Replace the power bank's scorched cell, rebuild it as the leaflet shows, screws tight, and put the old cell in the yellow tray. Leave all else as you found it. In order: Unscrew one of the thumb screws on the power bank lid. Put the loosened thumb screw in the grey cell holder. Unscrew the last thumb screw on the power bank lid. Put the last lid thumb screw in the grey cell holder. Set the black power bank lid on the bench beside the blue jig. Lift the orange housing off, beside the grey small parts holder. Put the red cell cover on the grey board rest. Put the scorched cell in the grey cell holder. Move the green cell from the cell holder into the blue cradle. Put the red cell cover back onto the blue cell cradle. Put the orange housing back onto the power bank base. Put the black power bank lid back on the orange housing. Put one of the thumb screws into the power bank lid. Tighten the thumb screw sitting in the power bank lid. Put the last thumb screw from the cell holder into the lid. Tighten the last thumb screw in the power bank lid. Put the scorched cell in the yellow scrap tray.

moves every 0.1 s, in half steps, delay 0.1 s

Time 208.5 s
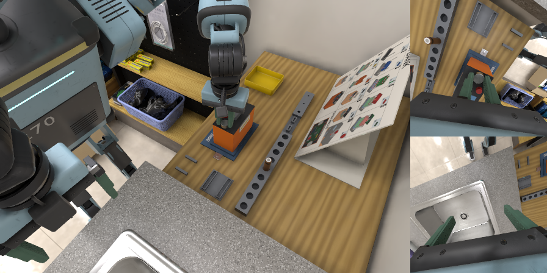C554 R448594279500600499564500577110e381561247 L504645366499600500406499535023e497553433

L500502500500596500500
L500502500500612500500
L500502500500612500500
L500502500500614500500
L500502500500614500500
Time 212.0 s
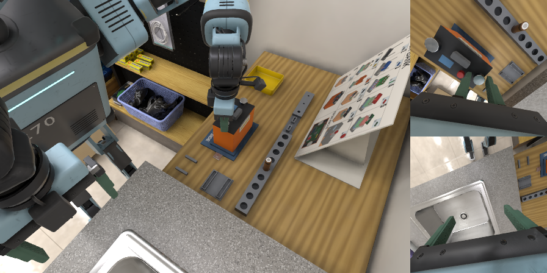C554 R448594279500600499564500577110e381561247 L505646366499600500498500400033e502568439

L500500500502386500500
L500500500502386500500e500496496
L500500500500384498500
L500500500500384498500
L500500500500384500500
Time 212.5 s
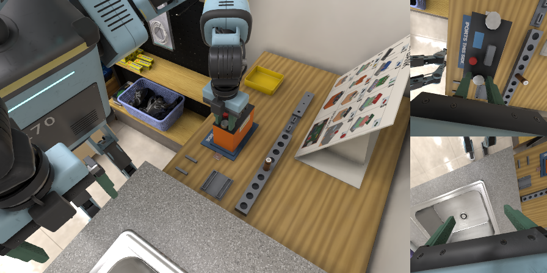C554 R448594279500600499564500577110e381561247 L505646366500600500588500452033e501567439

L500500500500384500500
L500500500500384500500
L500500500500386500500e498494498
L500500500500386500500
L500500500500384500500
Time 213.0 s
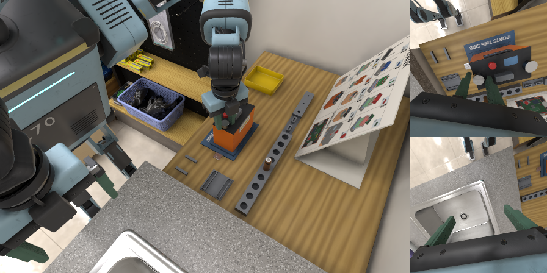C554 R448594279500600499564500577110e381561247 L505647366499600501577500564033e500563437

L500498500500384500500
L500500500500384500500e497488494
L500500500500384500500
L500500500500384500500
L500500500500386498500e496488496
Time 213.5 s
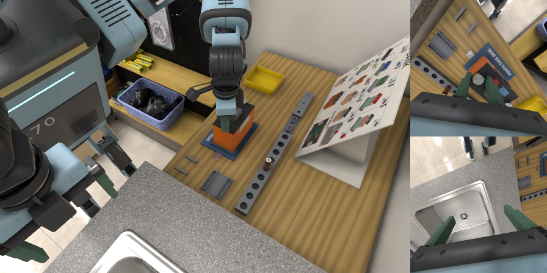C554 R448594279500600499564500577110e381561247 L505646366499600500489499599033e499560436

L500500500500386498500
L500500500500384500500
L500500500500390500500
L500500500500418500500
L500500500500450500479
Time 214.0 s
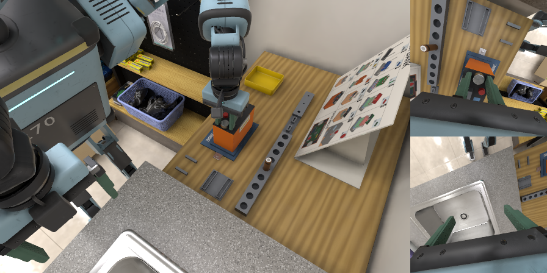C554 R448594279500600499564500577110e381561247 L505646366499600501407499536033e498554433

L500500500500474500500
L500500500500488500500
hold
L500500500500498500500
hold
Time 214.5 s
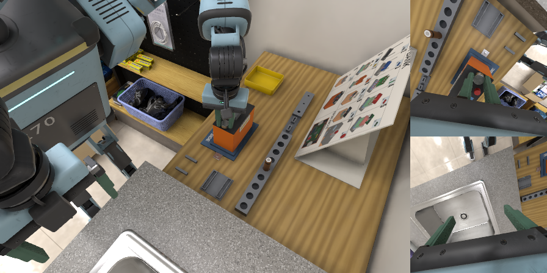C554 R448594279500600499564500577110e381561247 L505647366499600501403499524023e497554432

hold
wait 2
L500500500500550500500
L500500500500598500500
L500500500500614500500
L500500500500616500500
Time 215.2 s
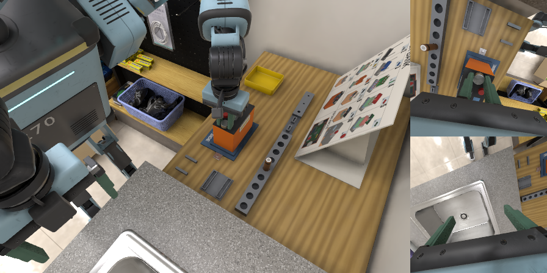C554 R448594279500600499564500577110e381561247 L505647366499600501424499565023e498556434

L500500500500616502500
L500500500500616502500
L500500500500616500500
L500500500500616500500e507522511
L500500500500616502500
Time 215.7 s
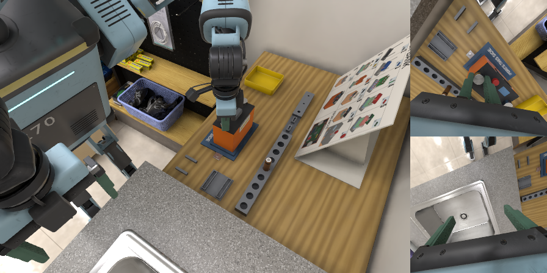C554 R448594279500600499564500577110e381561247 L505647366500600501512500599023e499560436

L500500502500616502500
L500500502500616500500
L500500502500616500500
L500500502500616500500
L500500502500616500500e503516506
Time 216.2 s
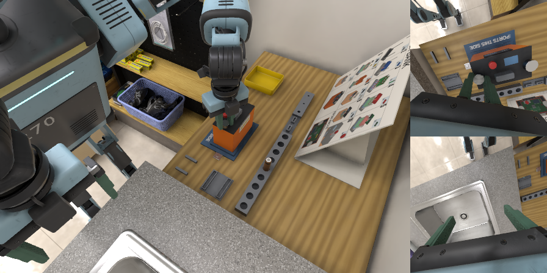C554 R448594279500600499564500577110e381561247 L505646366499600500594500535023e501564437

L500500502500616500500
L500500502500616500500
L502500502500616500500
L502502502502618500500
L502502502502616500500e504512502
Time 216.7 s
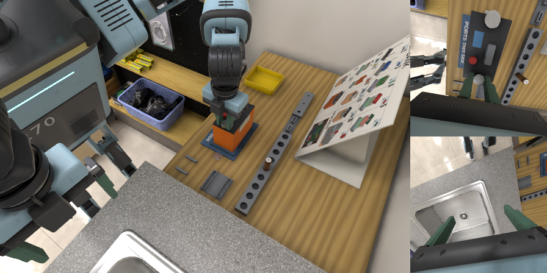C554 R448594279500600499564500577110e381561247 L504646366500600500574500433023e501567439

L502500502502616500500
L502500502500616500500
L500500502500616500500
L500500500502616500500
L500500500502616500500e504514498
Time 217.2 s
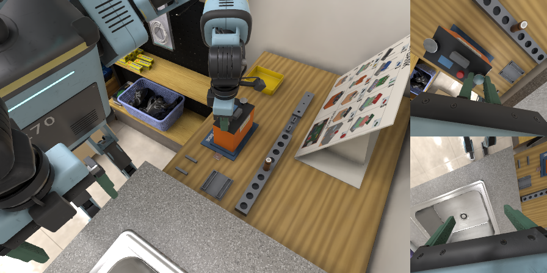C554 R448594279500600499564500577110e381561247 L505647366500600500464500407023e502569439

L500500500500616500500
L500500500500612500500
L500500500500584500500
L500500500500542502510
L500500500500474500500
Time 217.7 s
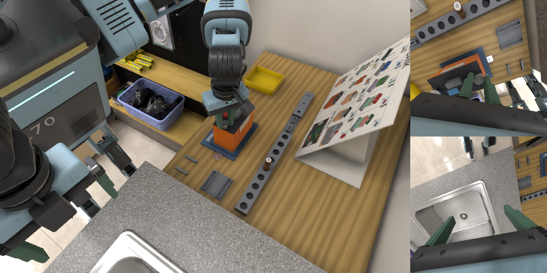C554 R448594279500600499564500577110e381561247 L505647366500600500404500472023e502571440

L500500500500416500500
L500500500500390500500e498494498
L500500500500384500500
L500500500500384500500
L500498500500384500500e498492496
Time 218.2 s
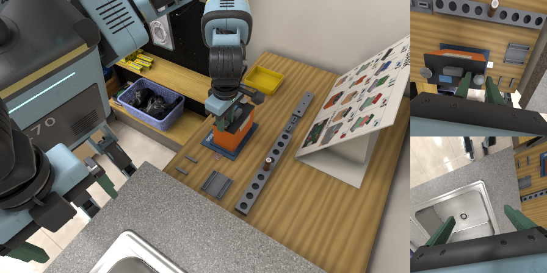C554 R448594279500600499564500577110e381561247 L505647366499600500446500416033e502570440

L500500500502384500500
L500500500502384500500e500496496
L500500500500384500500
L500502500500384498500
L500500500500386498500
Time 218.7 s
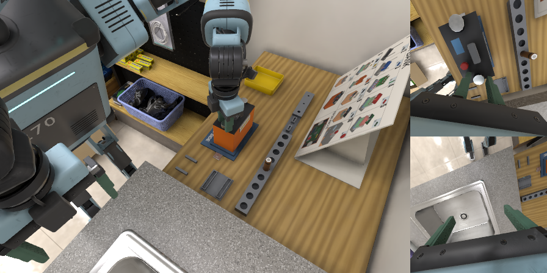C554 R448594279500600499564500577110e381561247 L505647366499600500559501420033e501567439

L500500500500386500500e498492498
L500500500500384500500
L500500500500384500500
L500500500500384500500e498492498
L500500500500384500500
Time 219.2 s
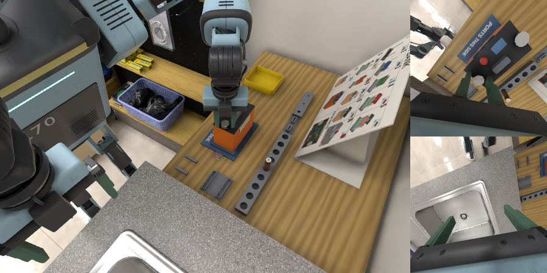C554 R448594279500600499564500577110e381561247 L505647366500600501600500504033e501564438

L500500500500384500500
L500500500500384500500
L500500500500384500500e497490494
L500500500500386500500
L500500500500386500500
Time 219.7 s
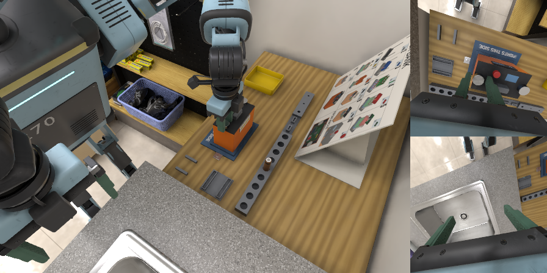C554 R448594279500600499564500577110e381561247 L505647366499600500532500595033e500561436

L500498500500384498500e497488494
L500500500500384500500
L500500500500384500500
L500500500500384500500
L500500500500390500500
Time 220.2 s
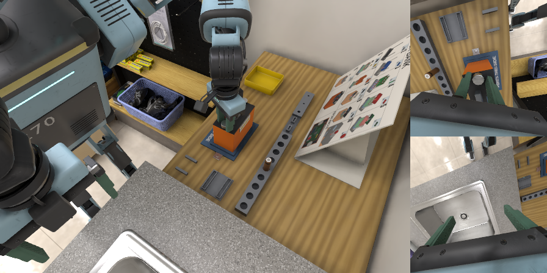C554 R448594279500600499564500577110e381561247 L505647366499600501439499579033e499557434

L500500500500418500500
L500498500500450498479
L500500500500474500500
L500500500500488500500
hold
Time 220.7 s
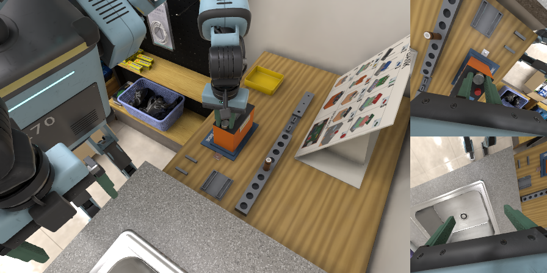C554 R448594279500600499564500577110e381561247 L505647366499600501403499525024e497554432

hold
hold
hold
L500500500500548500500
L500500500500598500500
L500500500500616500500e509526513
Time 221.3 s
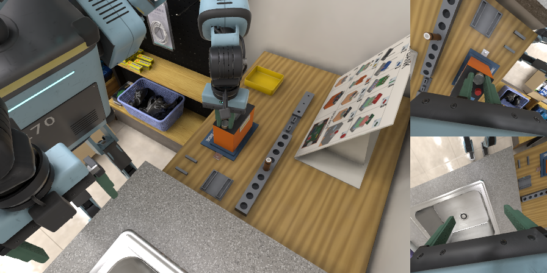C554 R448594279500600499564500577110e381561247 L505647366499600501407499537023e498554433

L500500500500616500500
L500500500500616502500
L498500500500616502500
L498500500500616500500
L500500500500616500500
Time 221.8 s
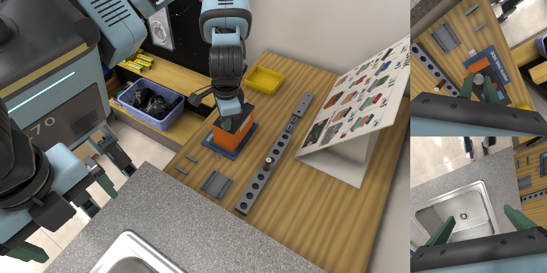C554 R448594279500600499564500577110e381561247 L505647366499600500490500599023e499560436

L500500500500616500500
L500500502500616500500e505520507
L500500502500616500500
L500500502502616500500
L500502502502616500500
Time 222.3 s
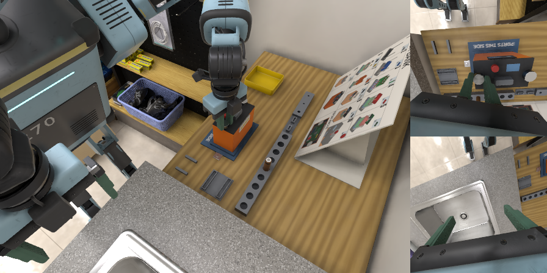C554 R448594279500600499564500577110e381561247 L505647366500600500589500545023e501564438

L500500502500616500500
L502500502500616500500e504516504
L502502502502616500500
L502502502502616500500
L502500502500616500500
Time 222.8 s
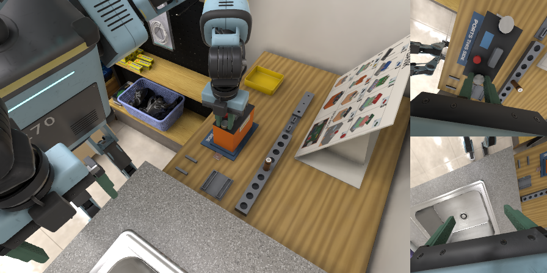C554 R448594279500600499564500577110e381561247 L505647366500600500587500451023e501567438

L502500502500616500500
L502502502502616500500e504514500
L500502502502616500500
L500500502500616500500
L500500500500616502500
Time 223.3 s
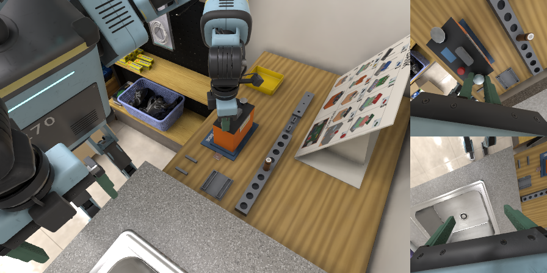C554 R448594279500600499564500577110e381561247 L505647366500600500496500400023e502569439

L500502500502616500500
L500500500500618500500
L500500500500612500500e502510502
L500500500500582500500
L500500500500542500510
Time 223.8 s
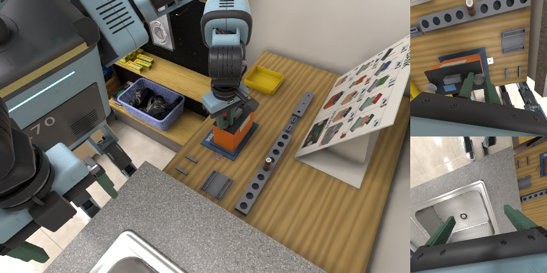C554 R448594279500600499564500577110e381561247 L505647366500600501410500456023e502570440

L500500500500476500500
L500500500500416500500
L500500500500388500500e500500498
L500500500500384500500
L500500500500384500500
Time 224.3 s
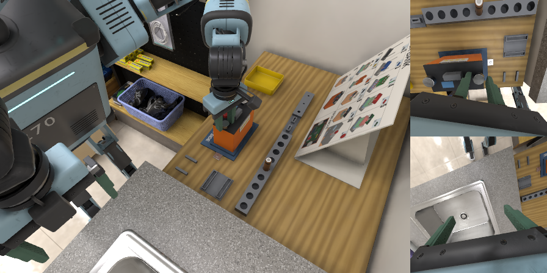C554 R448594279500600499564500577110e381561247 L505647366499600501430500429033e502570440

L500500500500384500500
L500500500500384498500
L500500500500384500500e499494494
L500500500500386500500
L500500500500384500500
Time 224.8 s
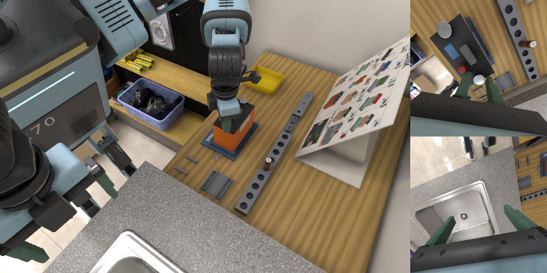C554 R448594279500600499564500577110e381561247 L505647366499600500530500405033e502568439

L500500500500384500500e498492496
L500500500500386500500
L500500500500386500500e498494496
L500500500502384500500
L500500500502384500500
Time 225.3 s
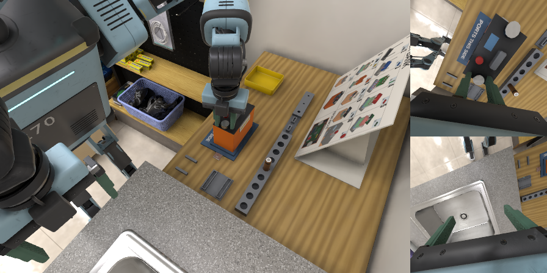C554 R448594279500600499564500577110e381561247 L505647366499600500598501482033e501566438

L500500500500384500500e498492498
L500500500500384500500
L500500500500386500500
L500500500500386498500
L500500500500384498500e496488498
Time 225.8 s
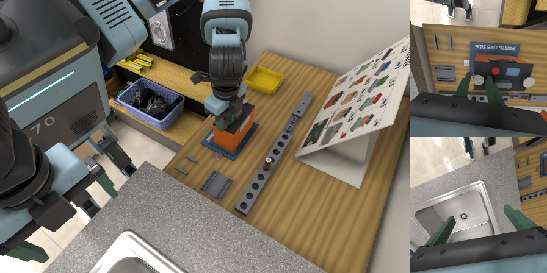C554 R448594279500600499564500577110e381561247 L505647366499600501561500579033e500562437

L500500500500384500500
L500500500500384500500
L500498500500384500500
L500500500500384500500e496488496
L500500500500384498500
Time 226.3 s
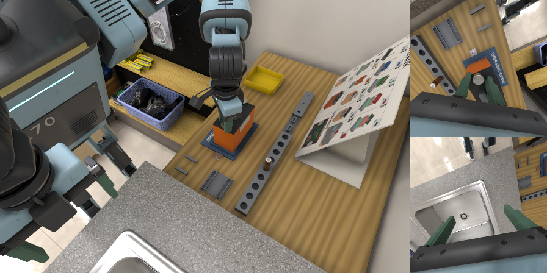C554 R448594279500600499564500577110e381561247 L505647366499600501458499591033e499558435

L500500500500390498500
L500500500500418500500
L500500500500450500479
L500500500500474500500
L500500500500488500500
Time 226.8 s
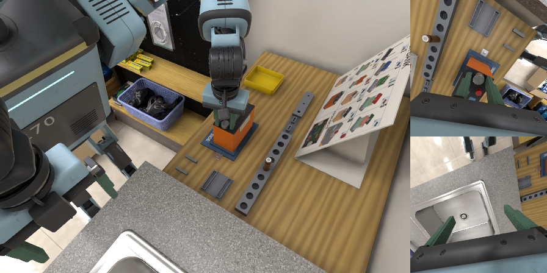C554 R448594279500600499564500577110e381561247 L505647366499600501404499527024e498554433

hold
hold
L500500500500548500500
L500500500500598500500
L500500500500616500500
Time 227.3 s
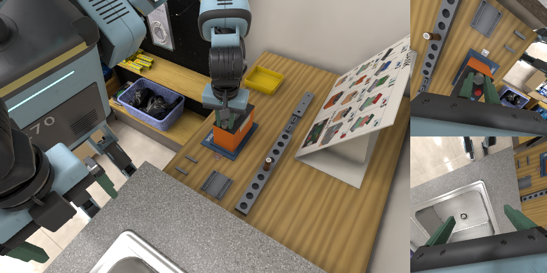C554 R448594279500600499564500577110e381561247 L505647366500600501412499547023e498556433

L500500500500616502500
L500500500500616502500e507524513
L498500500500616502500
L498500500500616500500
L500500500500616500500
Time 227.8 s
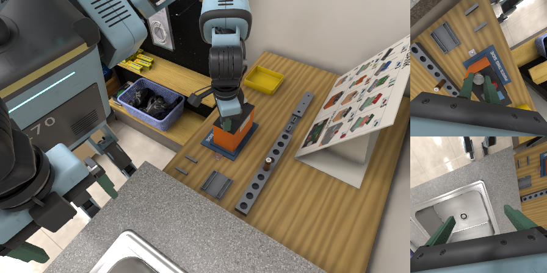C554 R448594279500600499564500577110e381561247 L505647366499600500490499600023e500560436

L500500500500616500500
L500500502500616500500
L500500502500616502500e505520507
L500500502502616502500
L500500500500616500500
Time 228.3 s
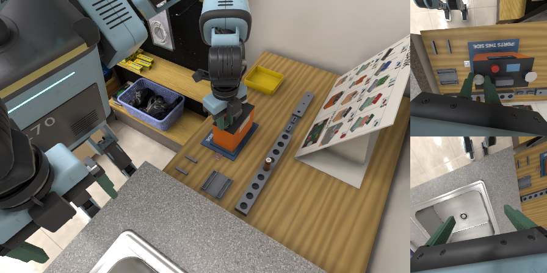C554 R448594279500600499564500577110e381561247 L505647366500600500584500555023e501564437

L500500500500616500500
L502500502500616500500
L502500502500616500500
L500500502500616500500e503516506
L500500502502616500500
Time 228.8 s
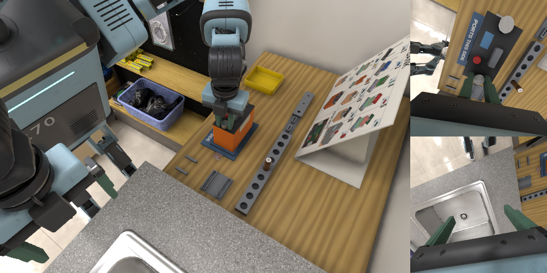C554 R448594279500600499564500577110e381561247 L505647366500600500581500442023e501567439

L500500502502616500500
L502500502500616500500
L502500502500616500500
L502500500502616500500e504514500
L500500500502616500500
